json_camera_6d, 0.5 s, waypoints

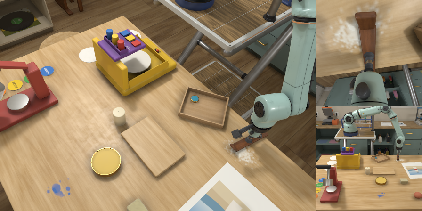R 322 124 912, -5 60 80, -63 -64 44, 0. Camera 797, 5 -60 -80
{"arm": {"position": [0.322, 0.124, 0.912], "rotation": [-0.777, 0.480, -0.408, -0.628, -0.643, 0.439], "gripper": 0.000}}

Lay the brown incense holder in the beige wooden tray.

{"arm": {"position": [0.314, 0.087, 0.879], "rotation": [-0.776, 0.481, -0.408, -0.629, -0.642, 0.439], "gripper": 0.000}}
